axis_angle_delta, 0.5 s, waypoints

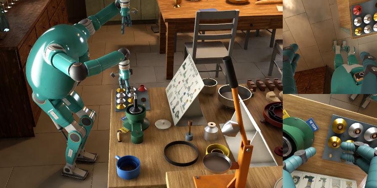R 488 -203 885, 1 -1 -100, -55 83 -1, 48, tips 0 -36 135, 12 28 131, -12 29 130. L 375 229 1113, 0 0 -100, 0 -100 0, 126, tips 0 75 145, 12 -74 147, -12 -74 147. Base. Camera 997 -1829 1871, -21 83 -51, 97 24 -2

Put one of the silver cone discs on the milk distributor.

right position: -3.7 5.1 -5.3; rotation: -0.05 -0.05 1.00 27.4; gripper: 4.3; thumb: 0.0 0.4 -0.5; index: 0.0 -0.3 0.0; middle: 0.0 -0.3 0.0
left position: 0.0 0.0 0.1
base: 0.0 0.0 0.0
